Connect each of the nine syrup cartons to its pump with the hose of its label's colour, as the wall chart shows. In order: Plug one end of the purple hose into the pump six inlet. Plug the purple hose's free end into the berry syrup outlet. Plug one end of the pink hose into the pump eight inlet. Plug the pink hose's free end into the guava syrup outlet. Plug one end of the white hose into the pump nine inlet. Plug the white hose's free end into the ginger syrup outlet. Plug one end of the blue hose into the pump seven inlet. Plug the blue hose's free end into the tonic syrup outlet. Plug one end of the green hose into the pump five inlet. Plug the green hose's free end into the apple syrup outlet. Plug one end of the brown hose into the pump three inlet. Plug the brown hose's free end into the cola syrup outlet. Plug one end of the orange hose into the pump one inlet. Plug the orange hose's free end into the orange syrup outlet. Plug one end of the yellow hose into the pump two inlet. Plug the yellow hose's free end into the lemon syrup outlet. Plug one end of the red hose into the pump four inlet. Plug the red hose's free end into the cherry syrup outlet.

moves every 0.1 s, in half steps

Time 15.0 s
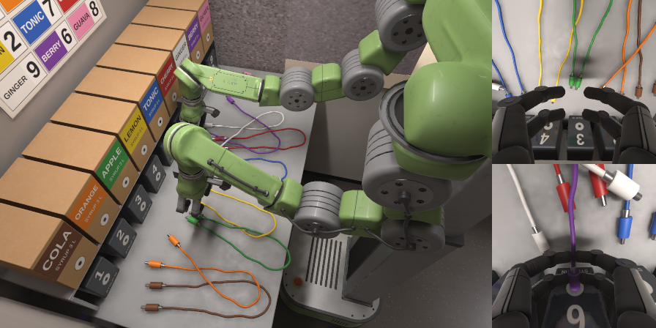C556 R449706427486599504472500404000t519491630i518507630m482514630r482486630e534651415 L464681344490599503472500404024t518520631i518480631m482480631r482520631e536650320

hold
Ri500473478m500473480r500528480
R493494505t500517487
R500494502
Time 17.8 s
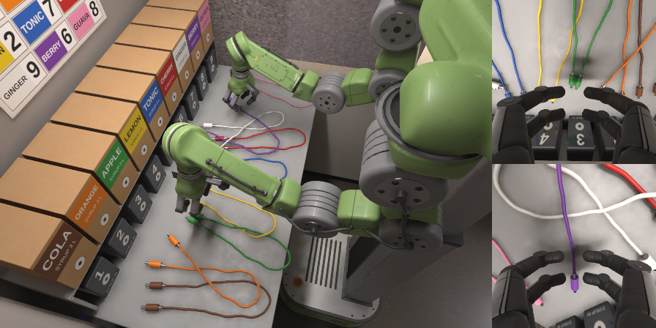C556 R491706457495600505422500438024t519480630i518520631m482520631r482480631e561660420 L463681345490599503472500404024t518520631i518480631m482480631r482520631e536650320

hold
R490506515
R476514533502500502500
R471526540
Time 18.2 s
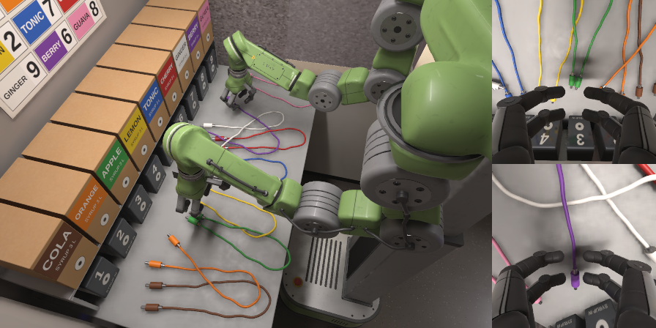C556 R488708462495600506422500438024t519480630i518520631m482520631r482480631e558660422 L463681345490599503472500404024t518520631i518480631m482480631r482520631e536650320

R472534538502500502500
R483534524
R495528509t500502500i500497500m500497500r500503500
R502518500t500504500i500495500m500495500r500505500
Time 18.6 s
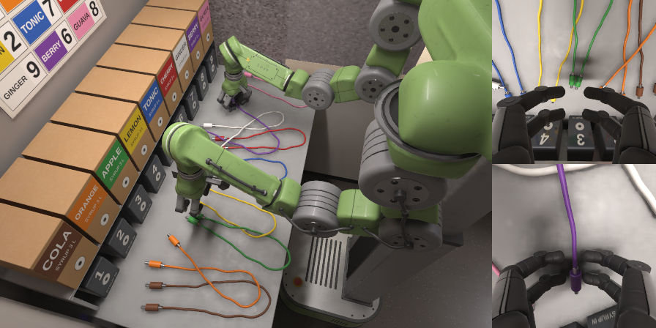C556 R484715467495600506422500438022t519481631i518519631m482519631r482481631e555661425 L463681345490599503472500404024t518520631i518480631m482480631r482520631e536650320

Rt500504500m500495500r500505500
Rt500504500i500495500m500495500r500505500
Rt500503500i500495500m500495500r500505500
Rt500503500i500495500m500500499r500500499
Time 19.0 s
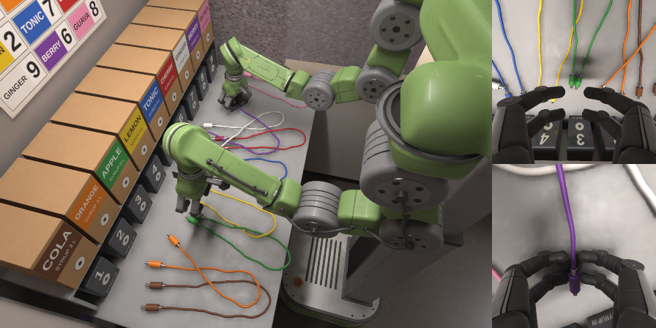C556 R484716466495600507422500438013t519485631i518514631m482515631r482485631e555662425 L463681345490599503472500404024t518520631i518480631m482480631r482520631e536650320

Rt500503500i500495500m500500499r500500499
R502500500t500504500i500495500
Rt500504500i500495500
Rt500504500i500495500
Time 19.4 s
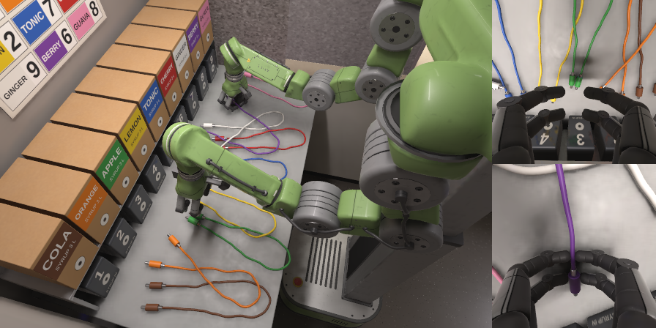C556 R484716466495600507422500438004t519489631i518509631m482516631r482484631e555662425 L463681345490599503472500404024t518520631i518480631m482480631r482520631e536650320

Rt500504500i500495500
Ri500494499
Rt500503497i500494496m500495497r500505497
Rt500511492i500483488m500483491r500517491
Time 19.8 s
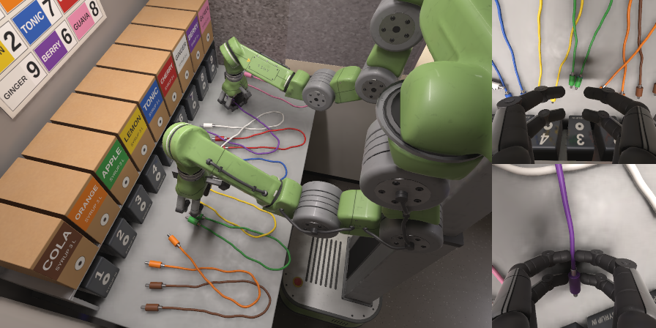C556 R484716466495600507422500438002t519489631i518508631m482515630r482485630e555662425 L463681345490599503472500404024t518520631i518480631m482480631r482520631e536650320

Rt500517486i500474478m500474482r500526482
R502496500t500519485i500472476m500473480r500527480
R502470500m500474481r500526481
R502442500t499518487i500473478
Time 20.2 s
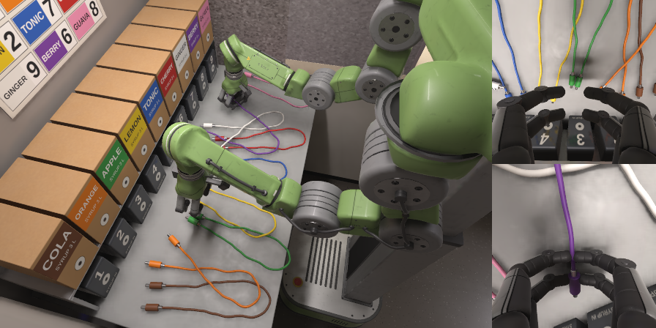C556 R484712467494600507422500438000t519490629i518507629m482514629r482487629e555661425 L463681345490599503472500404024t518520631i518480631m482480631r482520631e536650320

R500420502500492500500i500473479r500526482
R501406506500482500500
R497400510500470500500m500474482
R496400517500460498500
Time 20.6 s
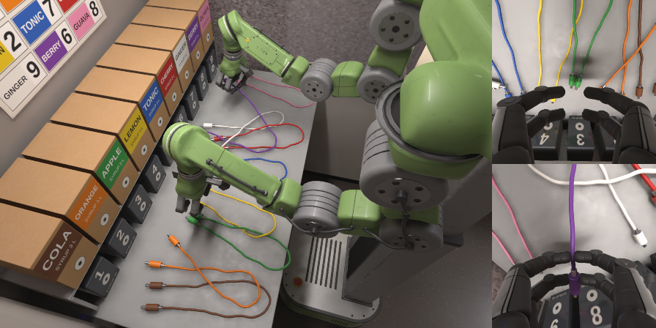C556 R484692468493600506433500426000t518491629i518507630m482514629r482487629e553654427 L463681345490599503472500404024t518520631i518480631m482480631r482520631e536650320

R493402523500452496500
R489404526498446496500
R475414527498448498500
R459430529500456498500
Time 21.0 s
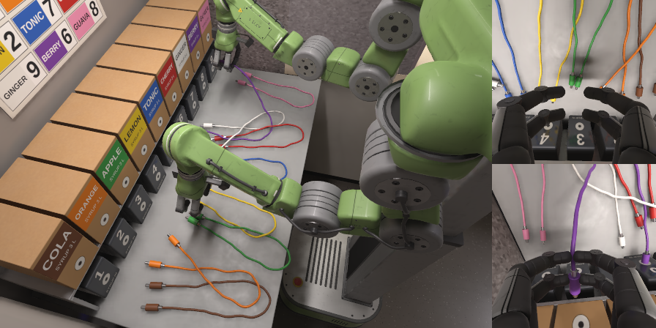C556 R479673474493600502465500406000t518491629i518507629m482514629r482487629e546639433 L463681345490599503472500404024t518520631i518480631m482480631r482520631e536650320

R455458524500472498500
R459486513
R474498505
R488498501502500502500
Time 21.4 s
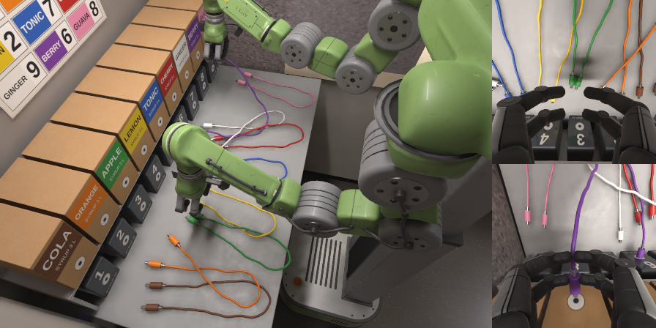C556 R472670478494600501473500404000t518491629i518507629m482514629r482487629e538632438 L463681345490599503472500404024t518520631i518480631m482480631r482520631e537650320

hold
hold
hold
hold
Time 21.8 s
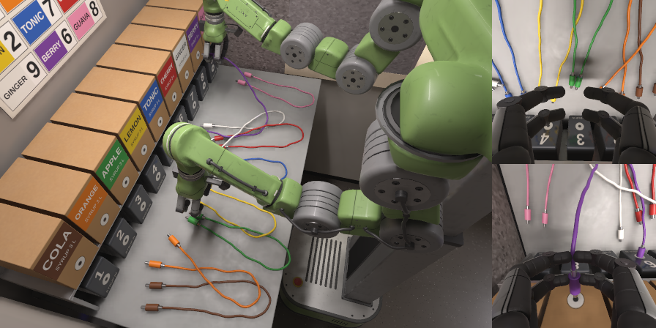C556 R472670477493600502473500404000t518491629i518507629m482514629r482487629e538632438 L463681345490599503472500404024t518520631i518480631m482480631r482520631e537650320

R494504501500502500500
R490506501500504500500
R490504499
R494498499
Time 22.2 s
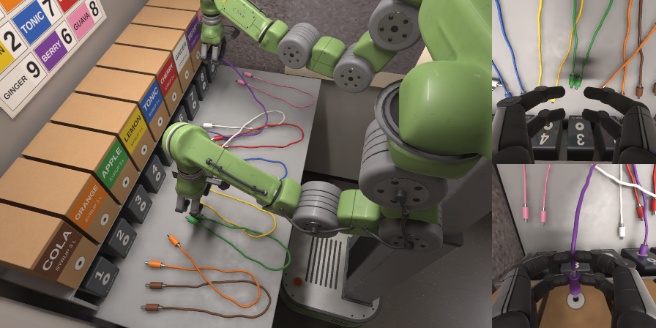C556 R469671478494600502471500404000t518491629i518507629m482514629r482487629e536632438 L463681345490599503472500404024t518520631i518480631m482480631r482520631e536650320

R494498501
R492498501
R492496501
R492498501
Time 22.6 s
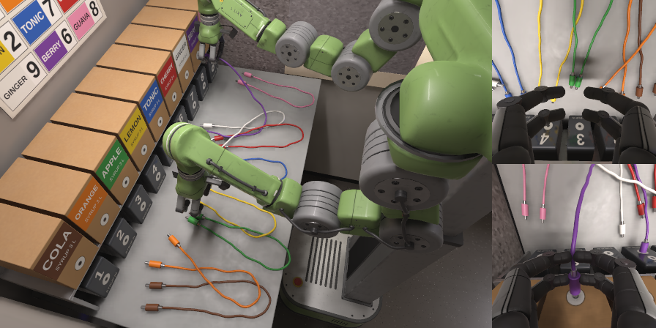C556 R467671478494600502471500404000t518491629i518507629m482514629r482487629e535632439 L463681345490599503472500404024t518520631i518480631m482480631r482520631e537650320

R490498501
R488498503
R486498504
R484498504
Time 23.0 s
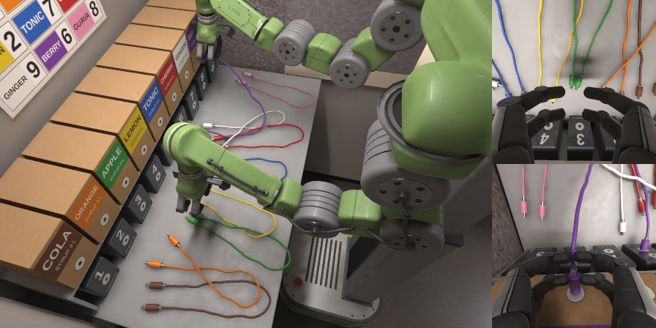C556 R466671479494600502471500404000t518491629i518506630m482514629r482487629e533631440 L463681345490599503472500404024t518520631i518480631m482480631r482520631e536650320

R482498504
R480498504
Re490476503
R490498503
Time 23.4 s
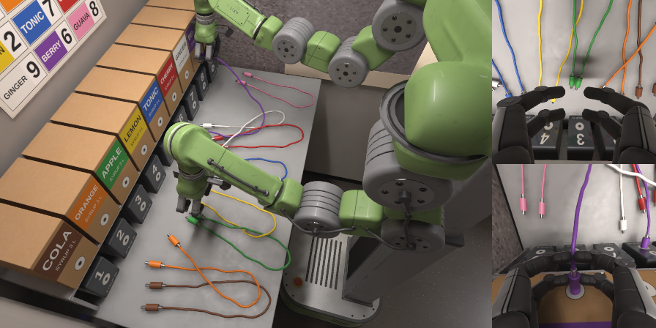C556 R464671479493600502471500404000t518491629i518507629m482514629r482487629e531630440 L464681345490599503472500404024t518520631i518480631m482480631r482520631e536650320

R498498500
R504498500
R506498497
R504498498
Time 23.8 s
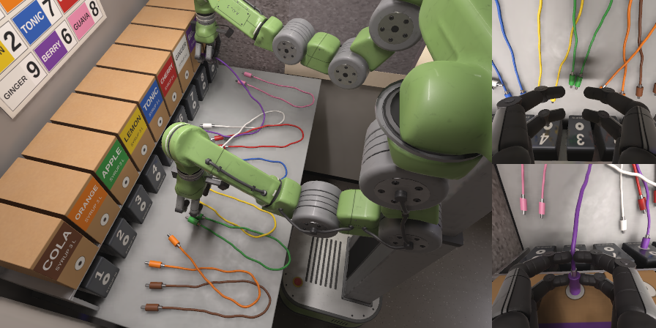C556 R464671479493600502471500404000t518491629i518507630m482514629r482487629e532630440 L463681345490599503472500404024t518520631i518480631m482480631r482520631e536650320

hold
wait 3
R504498498
hold
hold
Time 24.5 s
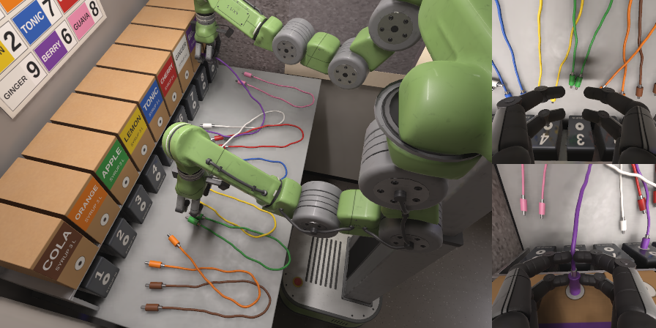C556 R464671479493600502471500404000t518491629i518507630m482514629r482487629e533630440 L463681345490599503472500404024t518520631i518480631m482480631r482520631e537650320

R506498497t500515489i500476481m500476484r500524484
R508498497t500506495i500489492m500487493r500513493
Rt500494500i500507499m500501500r500499500
R510496497t500490501i500513501m500506502r500493502
R523480493t500488501i500515501m500507501r500493501
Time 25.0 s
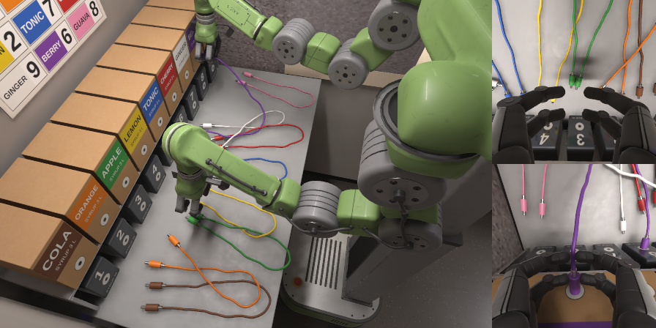C556 R465671479493600502471500404005t518488629i518509629m482515629r482485629e533630439 L463681345490599503472500404024t518520631i518480631m482480631r482520631e537650320

R541462489500502500500t500492501m500507501r500493501
R565466484500506500500t500498501i500504501m500503501r500497501
R584484481500508500500t500501500
R594504492500508502500i500499500m500499500r500501500
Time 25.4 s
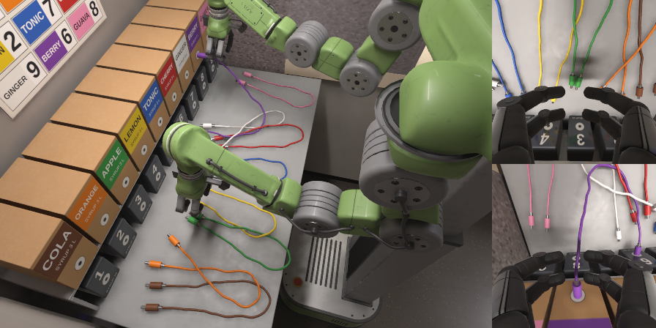C556 R478665476492600503468500405026t518479631i518521631m482521631r482479631e543631435 L463681345490599503472500404024t518520631i518480631m482480631r482520631e537650320

R594520508500508500500
R586536526500510500500e559524489
R577550535500510500500
R562566533500510500500
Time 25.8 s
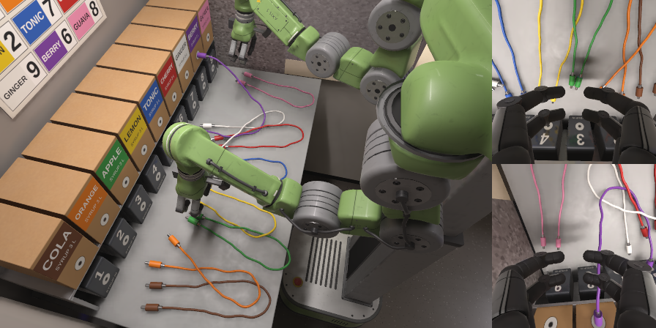C556 R494670479491599504462500407024t518480630i518520631m482520631r482480631e557637432 L463681345490599503472500404024t518520631i518480631m482480631r482520631e536650320

R545578525500510500500
R528588513500510502500
R515592506502510502500
R515590504502508502500
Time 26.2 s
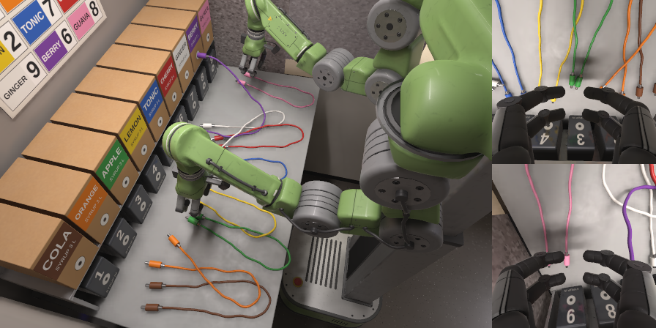C556 R502691484490599505455500411024t518480630i518520631m482520631r482480631e562649430 L463681345490599503472500404024t518520631i518480631m482480631r482520631e536650320

R521582505502508502500
R525562507502508502500
R525536507
R515518506500502502500
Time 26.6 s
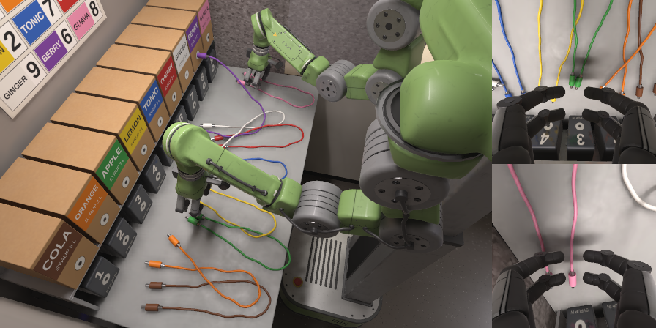C556 R506704486490599506451500413024t518480630i518520631m482520631r482480631e566657428 L463681345490599503472500404024t518520631i518480631m482480631r482520631e536650320

R502508504
hold
hold
hold
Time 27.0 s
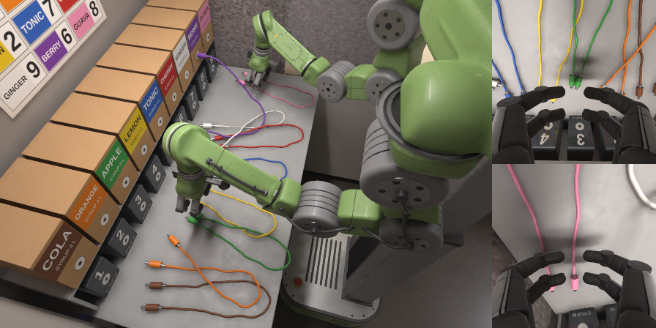C556 R507706487489599506450500413024t518480630i518520631m482520631r482480631e566657428 L463681345490599503472500404024t518520631i518480631m482480631r482520631e536650320

hold
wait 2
R500498500
hold
hold
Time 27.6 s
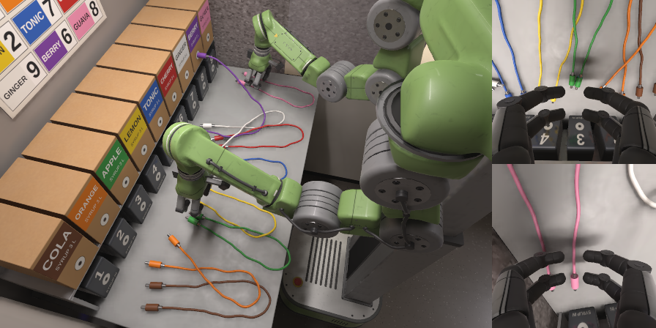C556 R507706487489599506450500413024t518480630i518520631m482520631r482480631e566657428 L463681345490599503472500404024t518520631i518480631m482480631r482520631e536650320

hold
R483504508
R464512521
R457524526502498502500
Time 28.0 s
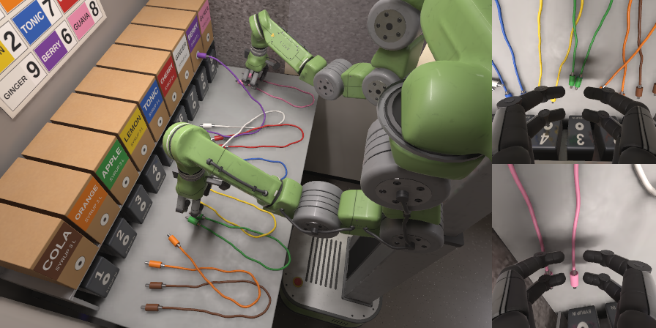C556 R503707489489599506450500413024t518480630i518520631m482520631r482480631e563657431 L463681345490599503472500404024t518520631i518480631m482480631r482520631e536650320

R459534525
R474534515
R491528505t500502500i500497500m500497500r500503500
R502518498t500504500i500495500m500495500r500505500
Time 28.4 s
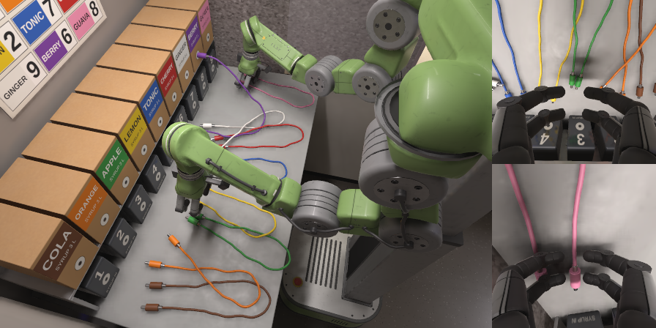C556 R497715493489599506451500413024t518480630i518520631m482520631r482480631e559657435 L463681345490599503472500404024t518520631i518480631m482480631r482520631e536650320

Ri500495500m500495500r500505500
Rt500503500i500495500m500495500r500505500
Rt500503500i500495500m500495500r500505500
Ri500495500m500495500r500505500
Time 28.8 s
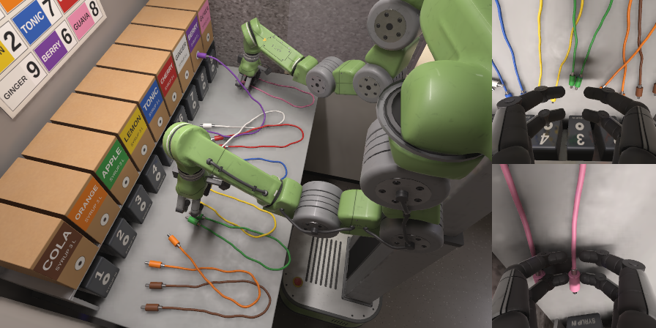C556 R497715493488599507451500413013t518485630i518514631m482515631r482485631e559658434 L463681345490599503472500404024t518520631i518480631m482480631r482520631e536650320

Rt500503500i500495500m500500499r500500499
Rt500504500i500495500r500499499
Ri500495500
Rt500504500i500495500
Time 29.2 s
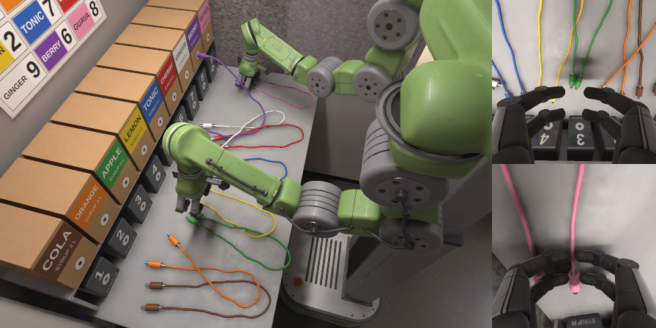C556 R497715493488599507451500413005t518488631i518509631m482515630r482484631e559658434 L463681345490599503472500404024t518520631i518480631m482480631r482520631e536650320

Rt500504500i500495500
Ri500494499
Rt500500499i500498499
Rt500507494i500487491m500489494r500512494
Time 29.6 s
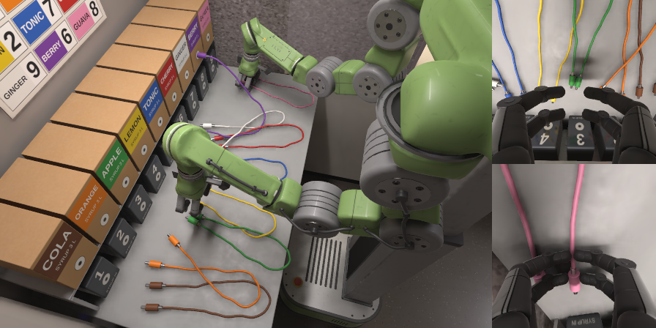C556 R497715493488599507451500413002t518490632i518508632m482515630r482484631e559658434 L463681345490599503472500404024t518520631i518480631m482480631r482520631e536650320

Rt500514489i500478482m500478486r500522486
Rt500520485i500472475m500473480r500528479
Ri500472477r500527480
R502484498t501515490i500476482m500477485r500524484
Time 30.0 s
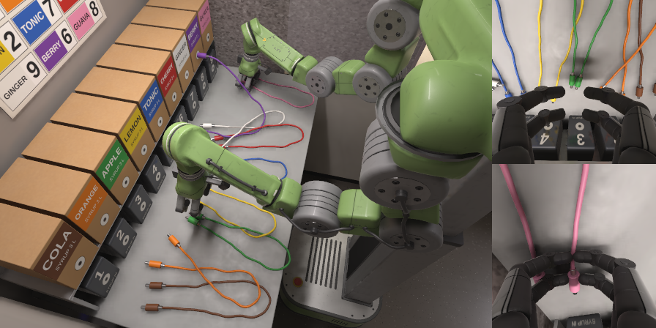C556 R497716493489599507451500413000t518491629i518507630m482514629r482485630e559658434 L463681345490599503472500404024t518520631i518480631m482480631r482520631e536650320

R500452500t501511493i500481488m500482490r500519489
R486430504494492501500t500508496i500486492m500487494r500514493
R461426513486478504500t500509494i500484490m500486492r500515491
R438444508479470507500t500511492i500481487m500483490r500519489
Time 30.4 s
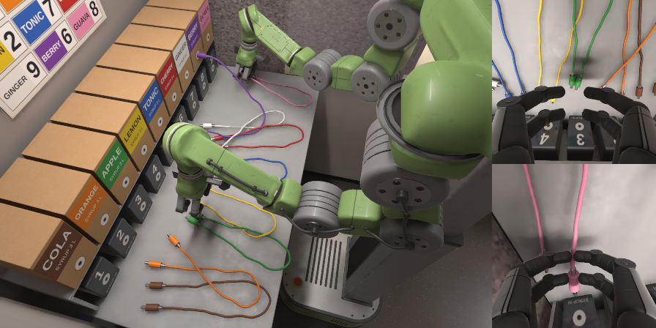C556 R493703494487599501458496410000t518491630i518507631m482513630r482485630e555652439 L463681345490599503472500404024t518520631i518480631m482480631r482520631e536650320

R423476481471472508500t500510493i500483489m500486491r500516491
R424504453469478510500
R437516429473488511500t500512492i500481486m500483489r500519489
R454518425479496511500t500513491i500478484m500480487r500521487
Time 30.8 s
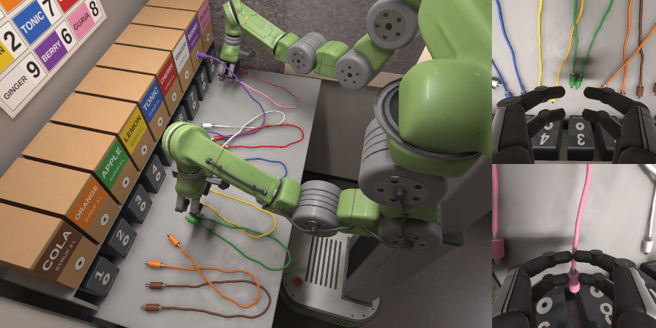C556 R477703486482596478474474407000t518491630i518507631m482513630r482485630e545645446 L463681345490599503472500404024t518520631i518480631m482480631r482520631e536650320

R470514437485500508500t500515489i500476481m500478485r500524484
R483508458489502505500t500517488i500474479m500475483r500526482
R490504481
R494500497t500513491i500478484m500480487r500521487
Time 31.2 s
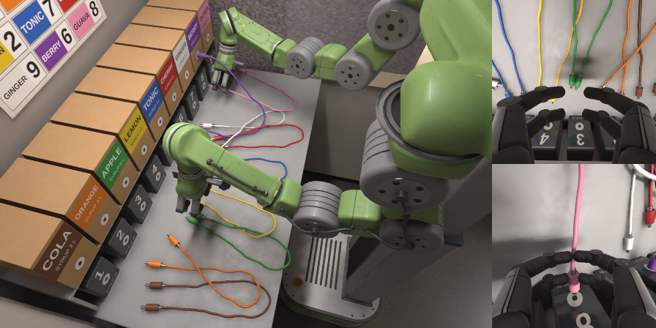C556 R472705476479593470474465410000t518491630i518507631m482513630r482485630e543647444 L463681345490599503472500404024t518520631i518480631m482480631r482520631e537650320

Rt500509494i500483489m500486491r500516491
Ri500484490m500487492r500515492
hold
Rt500509494
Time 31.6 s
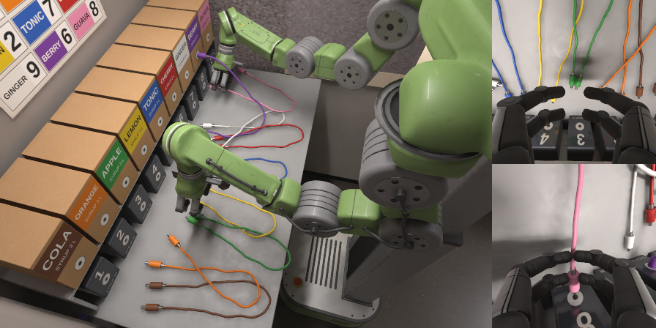C556 R471705477478593470474465410000t518491630i518507631m482513630r482485630e543647444 L463681345490599503472500404024t518520631i518480631m482480631r482520631e537650320

hold
hold
R492498499500500498500
R482496500499500494500
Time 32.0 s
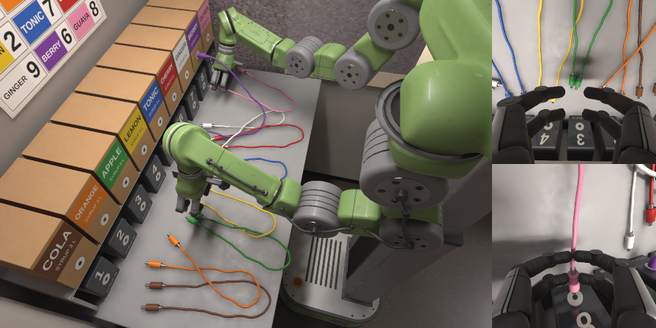C556 R471705476479593470474465410000t518491630i518507631m482513630r482485630e542647445 L463681345490599503472500404024t518520631i518480631m482480631r482520631e537650320

R482494502
R488496501
R492498501
R492498501
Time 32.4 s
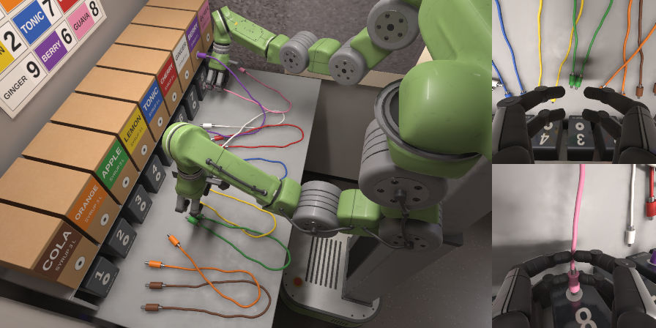C556 R467705477481593470473465410000t518491630i518507631m482513630r482485630e539644447 L463681345490599503472500404024t518520631i518480631m482480631r482520631e537650320

R490496501
R486496502t500511493i500482487m500484490r500518490
R484496502t500513492i500479485m500481488r500521488
R484498502t500515490i500477482m500479485r500523485
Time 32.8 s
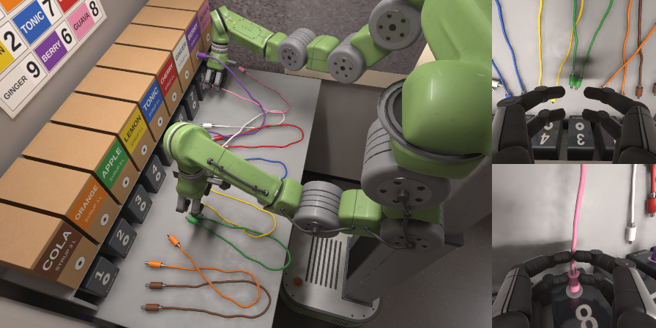C556 R466705478481593470473465410000t518491630i518507631m482513630r482485630e537642448 L463681345490599503472500404024t518520631i518480631m482480631r482520631e536650320

R480496504t500516488i500474480m500476483r500526483
R476496505t500518487i500472477m500474481r500528480
R480494504t500518486i500471476m500473480r500529479
hold
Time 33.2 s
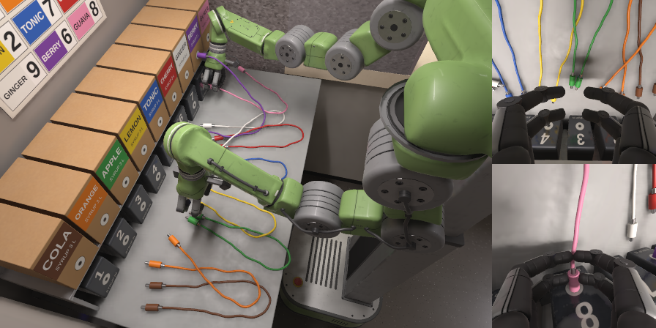C556 R464705478481593469473465410000t518492630i518507631m482513630r482485630e535641449 L464681345490599503472500404024t518520631i518480631m482480631r482520631e536650321

R496494500
R504494498
R506494497m500473479
hold
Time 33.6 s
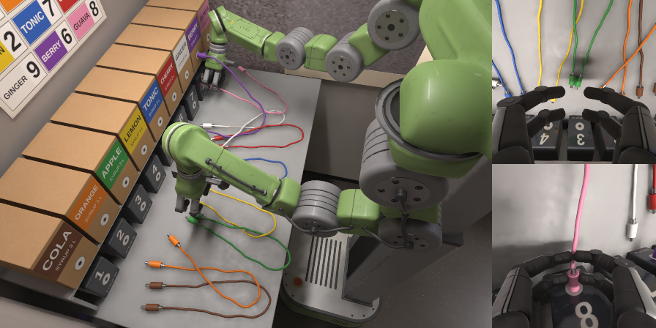C556 R464705478481593470473466410000t518492630i518507631m482513630r482485631e536642448 L463681345490599503472500404024t518520631i518480631m482480631r482520631e536650320

hold
R504496498r500529479
R504496498t500511491i500480484m500480486r500522485
Rt500499497i500498495m500495495r500508495
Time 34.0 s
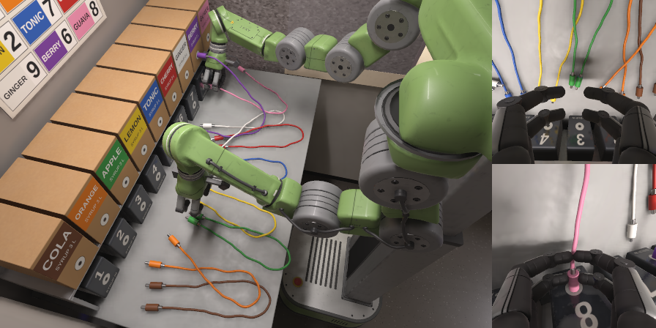C556 R464705478481593470473466410000t518491630i518507631m482513630r482485631e536642448 L463681345490599503473500404024t518520631i518480631m482480631r482520631e537650320

R508494499t500490501i500512500m500506500r500496500
R522474511502500500500t500489501i500514500m500508500r500495500
R536454530506500499500t501489502i500515501m500508501r500493501
R555456550514498496500t500495501i500507501m500505501r500496501
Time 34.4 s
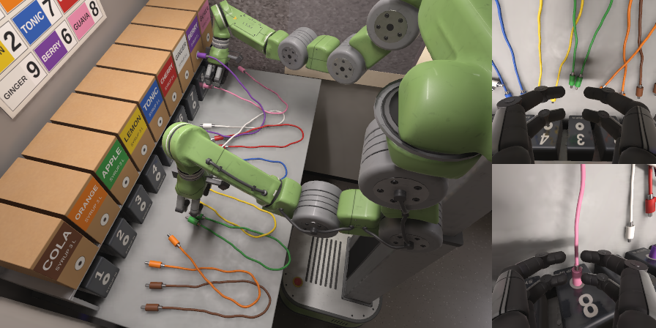C556 R468700481481594472473467409022t518481630i518519630m482519630r482481631e539642448 L463681345490599503472500404024t518520631i518480631m482480631r482520631e537650320

R570470564521498493500t500499500i500502500m500501500r500499500
R583484564525502491500t500501500i500499500
R592496555527508491500
R601506536529514488500i500499500
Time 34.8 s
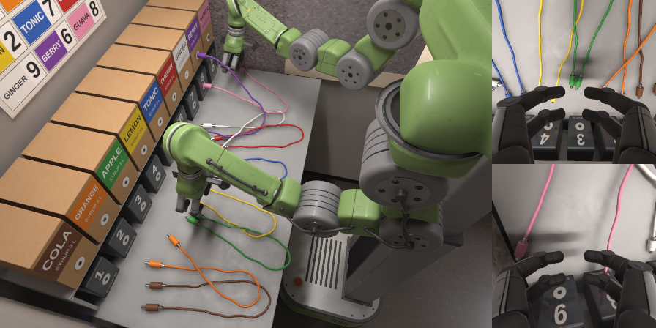C556 R485696495485598489470485406025t518480631i518521631m482520630r482480631e548644447 L463681345490599503472500404024t518520631i518480631m482480631r482520631e537650320

R605514517529520486500
R603524505528522484500
R599530500526524483500
R576532497520520485500
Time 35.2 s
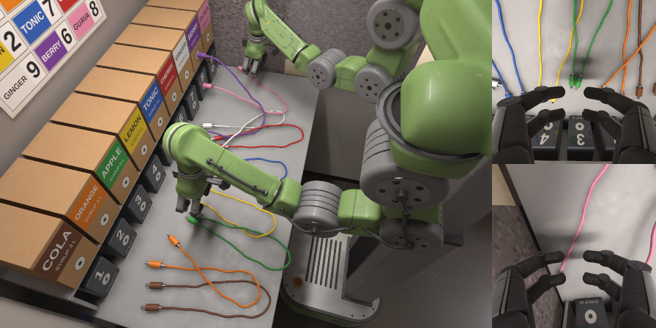C556 R504700498494599508457505410025t519480631i518520631m482520630r482480631e561653435 L463681345490599503472500404024t518520631i518480631m482480631r482520631e536650320

R550528498515514488500
R522520501507508493500
R504510501
R500504500
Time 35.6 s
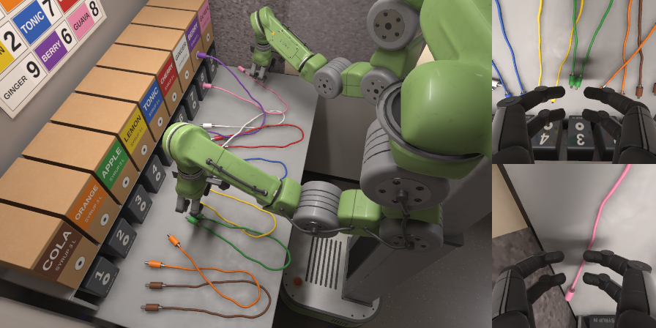C556 R513705498501599517449515415025t519480631i518520631m482520630r482480631e564656431 L463681345490599503472500404024t518520631i518480631m482480631r482520631e536650320

hold
hold
hold
R494494499497510506500t500501499i500498499m500498499r500502499
